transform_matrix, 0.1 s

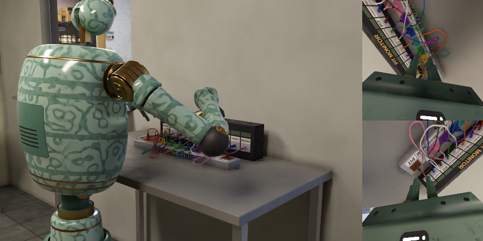R 520 -219 980, 63 25 -73, 22 85 48, 18. L 462 116 1011, 55 -12 -83, -60 63 -49, 23. Base. Camera -723 -1220 1311, 71 68 -18, 70 -72 0
right matrix: -0.743 0.217 0.633 0.520 0.461 0.852 0.249 -0.219 -0.485 0.477 -0.733 0.980; gripper: 0.018
left matrix: -0.584 -0.597 0.551 0.462 -0.763 0.635 -0.121 0.116 -0.277 -0.491 -0.826 1.011; gripper: 0.023
base: 0.000 0.000 0.000

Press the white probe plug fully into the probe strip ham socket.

right matrix: -0.726 0.086 0.682 0.535 0.339 0.908 0.246 -0.203 -0.599 0.410 -0.688 0.969
left matrix: -0.520 -0.704 0.485 0.450 -0.841 0.522 -0.144 0.151 -0.152 -0.482 -0.863 1.021
